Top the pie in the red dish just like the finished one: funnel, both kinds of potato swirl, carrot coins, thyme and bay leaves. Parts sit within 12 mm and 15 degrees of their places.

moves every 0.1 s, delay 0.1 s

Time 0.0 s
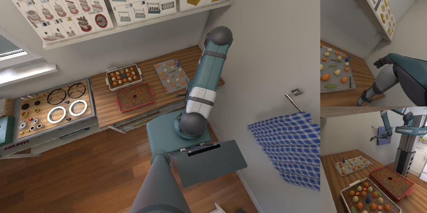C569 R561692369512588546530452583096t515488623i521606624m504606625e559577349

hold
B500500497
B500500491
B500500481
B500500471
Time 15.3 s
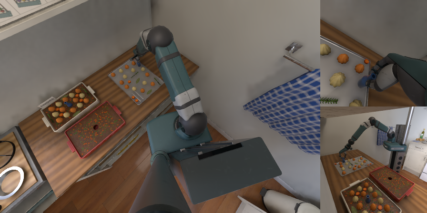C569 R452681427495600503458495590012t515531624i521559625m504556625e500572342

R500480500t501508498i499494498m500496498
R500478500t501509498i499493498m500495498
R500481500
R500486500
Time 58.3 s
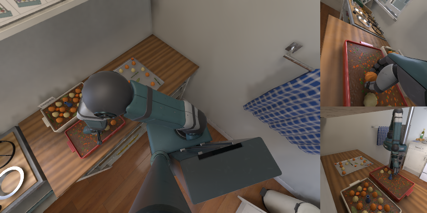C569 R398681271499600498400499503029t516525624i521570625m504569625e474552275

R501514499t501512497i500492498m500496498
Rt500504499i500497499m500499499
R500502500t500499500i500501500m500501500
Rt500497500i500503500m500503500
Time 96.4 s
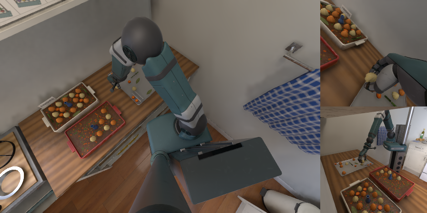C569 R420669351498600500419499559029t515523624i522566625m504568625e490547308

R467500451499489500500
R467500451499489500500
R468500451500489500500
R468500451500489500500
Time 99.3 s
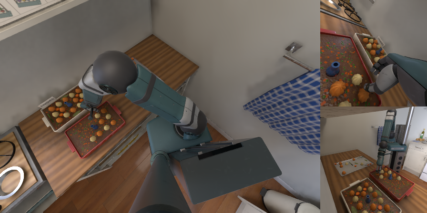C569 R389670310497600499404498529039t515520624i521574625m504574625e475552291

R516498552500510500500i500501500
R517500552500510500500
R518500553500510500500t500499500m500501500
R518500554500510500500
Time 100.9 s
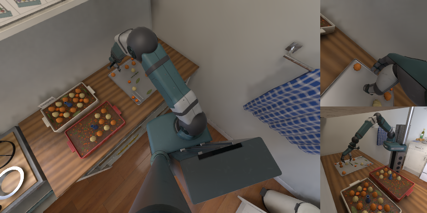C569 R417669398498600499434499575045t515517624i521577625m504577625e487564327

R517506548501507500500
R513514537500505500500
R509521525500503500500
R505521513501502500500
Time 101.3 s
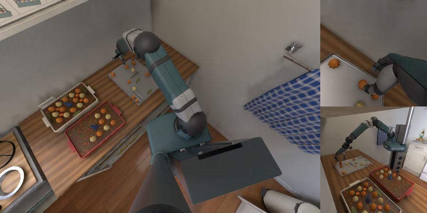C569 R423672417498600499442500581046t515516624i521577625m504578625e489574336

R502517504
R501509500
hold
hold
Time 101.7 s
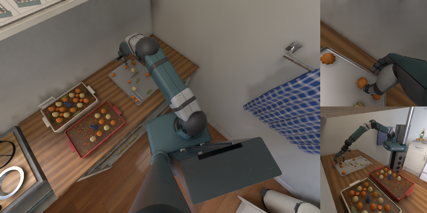C569 R424679420498600500443499582046t515516624i521577625m504578625e488580339

hold
R500500500
hold
R500500500500500500500
hold
R500501500
R500507500
R500515500
R500521500
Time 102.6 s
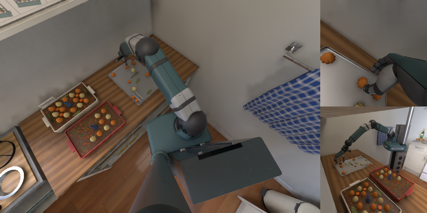C569 R424681420498600500443499582046t515516624i521577625m504578625e488581339

R500522500
R500519500
R500515500t500505500i500496500m500495500
R500511500
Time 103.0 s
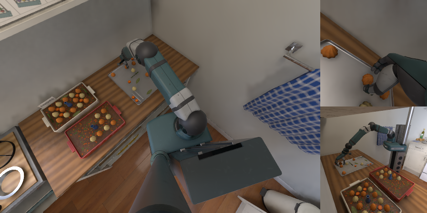C569 R424689420498600500443499582046t515516624i521577625m504578625e487586341

R500509500t500505500i500496500m500495500
R500505500t500504500i500496500m500495500
R500502500t500504500i500496500m500495500
R500501500t500504500i500496500m500495500
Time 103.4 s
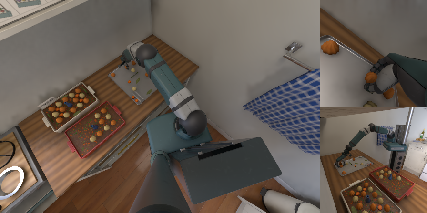C569 R424693420498600500443499582036t515521624i521572625m504571625e487589341

Rt500502500i500496500m500495500
Rt500500499i500499501m500500499
R500500500t501507499i500498500m500498499
R500494500t501514497i500495498m500496498
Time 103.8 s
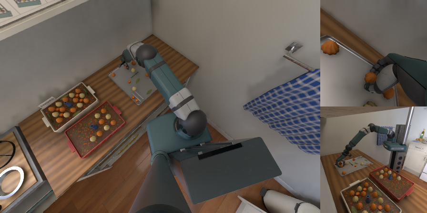C569 R424693420498600500443499582033t515521624i521569626m504568625e487589341

R500486500t501518496i500491497m500494498
R500479500t501516496
R500478500i499491498m501493498
R500481500
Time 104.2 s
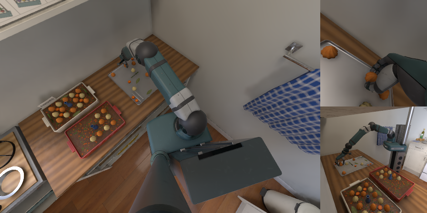C569 R424687420498600500443499582029t515524624i521569625m503568625e487586340

R500486500
R500492500
hold
hold
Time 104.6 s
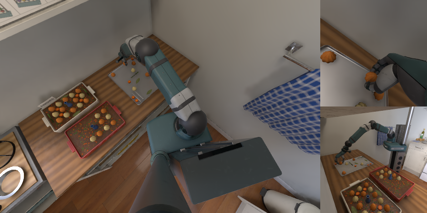C569 R424682420498600500443499582029t516524624i521569625m504568625e488582339

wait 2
R500488500
R500477498
R496471485500498500500
R492472471500496500500
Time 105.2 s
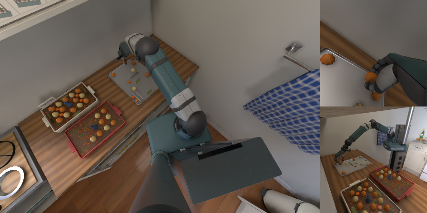C569 R424677420498600500443499582029t516524624i521569625m504568625e489578338

R489481459500494500500
R487492452500493500500
R485499448499493500500
R484500447499493500500
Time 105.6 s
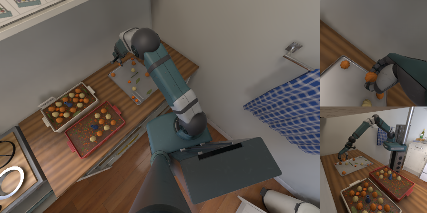C569 R419669404498600501437498577029t516524624i521569625m504568625e488566329

R485500447499492500500
R485499447500491500500t500515497i500490498
R485500447500491500500
R484500446499491499500
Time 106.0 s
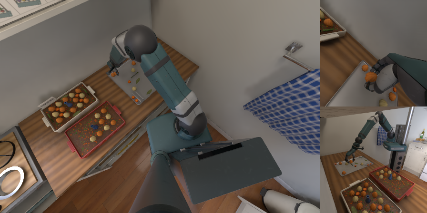C569 R413669382497600500428498569029t516524624i521569625m504568625e486558320

R484500447499491499500
R485500447499491500500
R485500446499491500500
R485500445499490500500
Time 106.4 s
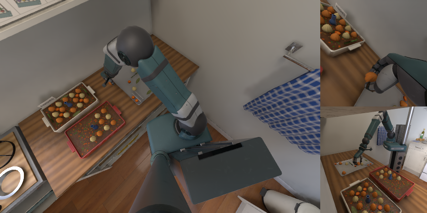C569 R408669359498600500419498559029t515524624i522568625m504568625e484553311

R484500446500490500500
R484499446500490500500
R485500446499490500500
R485500446499490500500
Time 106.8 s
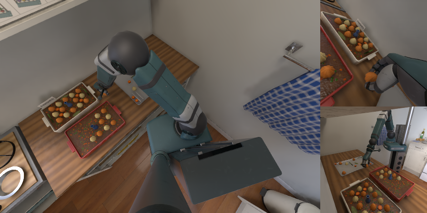C569 R401669337498600499411498546029t515524624i522568625m504568625e482551301

R484500445500489500500
R485500445500489500500
R486500446499490500500
R485499446499490500500
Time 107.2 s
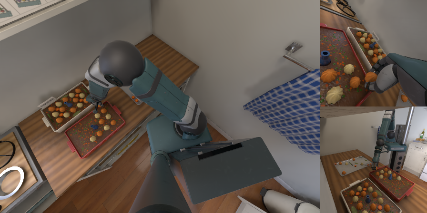C569 R395669314498600499405499532029t515524624i522568625m504568625e479550292

R485499445500489500500
R485500445500489500500
R485500446500490501500
R485499446499490501500
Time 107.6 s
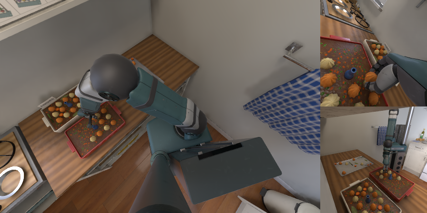C569 R389669292499600499401499516029t515524624i522568625m504568625e476550283

R486500445499490500500
R486501445500490500500
R486503447500490500500
R487508450500491500500
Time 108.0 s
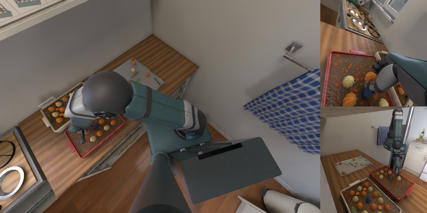C569 R383669269499600498400499501029t515524624i522568625m504568625e473553274

R491519461499494500500
R495528475499496501500
R498527488
R500522495
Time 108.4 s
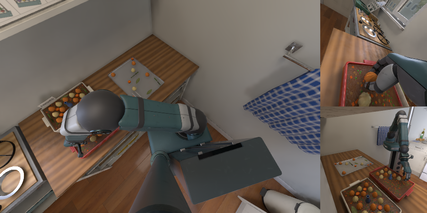C569 R379677253499600498400499491029t515524624i522568625m504568625e467560267

R500517499
R500513500500500500500t501512497i499493498m500496499
R501507500t500504499i500498499m500499499
R501502500t500499500i500501500m500501500
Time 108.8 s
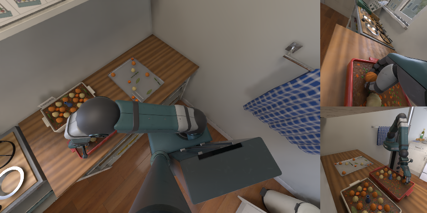C569 R379685252499600498400499491029t515524624i522568625m504568625e464565266

Rt500497500i500503500m500503500
Rt500496500i500504500m500504500
hold
Rm500503500
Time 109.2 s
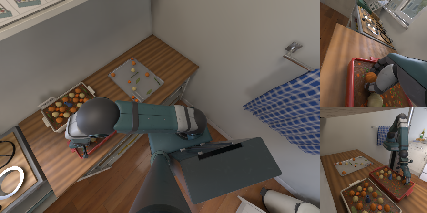C569 R379685252499600498400499491036t515521624i522571625m504571625e464566266

hold
Rt500501500
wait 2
R500489500
R501476501i499501500
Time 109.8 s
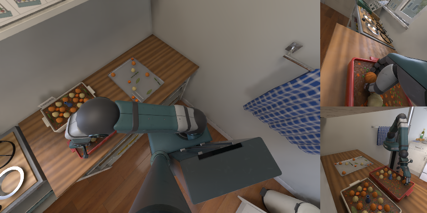C569 R379685252499600498400499491039t515520624i522573625m504574625e464565266

R506466509500501500500
R512463519500503500500t500499500
R519473531500506500500
R525486540500508500500
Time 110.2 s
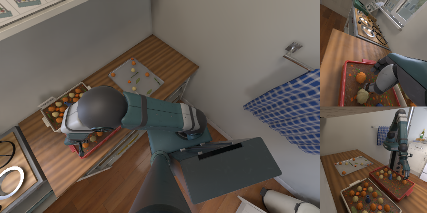C569 R382671258498600498400498494039t515520624i521574625m504574625e470556269

R529495545500509499500
R530499547500509499500i500501500m500501500
R529500548500509499500
R529500548501510500500t500499500
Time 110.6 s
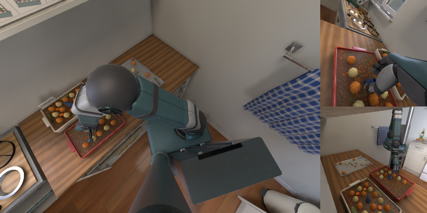C569 R394669276498600498400498507040t515519624i521574625m504575625e478548276

R530501549500510500500
R530500548500511499500
R529500548500511499500
R529500549501511500500
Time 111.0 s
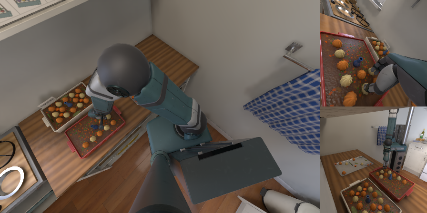C569 R407669296498600498403498523041t515519624i521575625m504575625e484544284

R530500550501512500500
R530500549500512499500t500499500i500501500m500501500
R530500549500512499500
R530500549501512500500
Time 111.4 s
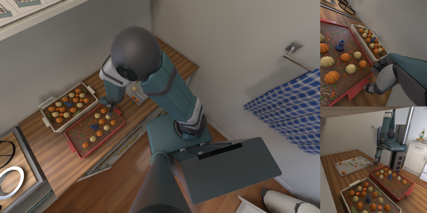C569 R419669316498600498408499540042t515518624i521575625m504575625e489541291

R531500549501513500500
R531500549500513499500
R530500550500513499500
R530500550501513500500t500499500i500501500m500501500
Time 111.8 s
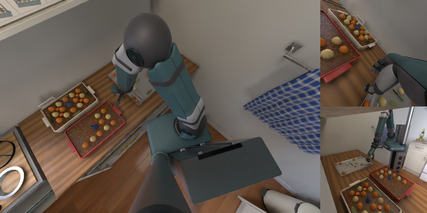C569 R431669336498600499417499556043t515518624i521576625m504576625e495540299

R531500549501513500500
R532500549500513500500
R531500549500513499500
R531500550501512499500t500499500
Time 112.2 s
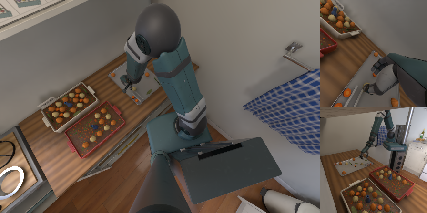C569 R444669356497600499430499571044t515517624i521577625m504577625e500541307

R532500550501512500500
R532500549501512500500i500501500m500501500
R532500549501511500500
R532501548500511499500
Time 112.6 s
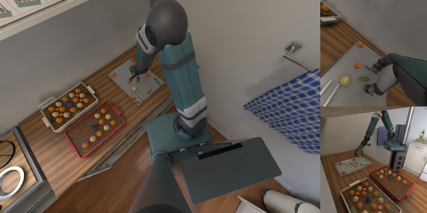C569 R456669376497600500444499583046t515517624i521577625m504577625e504543315

R532502548500511500500
R530505545501510500500
R524513536501507500500
R516521525501504499500
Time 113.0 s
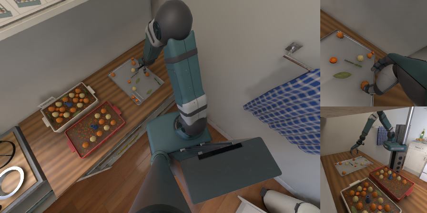C569 R468671395497600500457499590046t515516624i521577625m504578625e509547323

R509521513500502500500
R504517505500501500500
R502510501
hold
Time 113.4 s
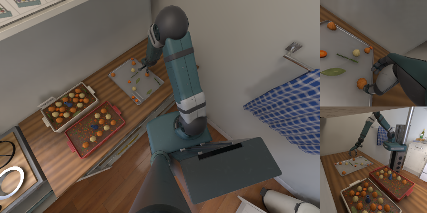C569 R471679400498600500459499591046t515516624i521577625m504578625e508553331

hold
hold
hold
R500507500
R500516500
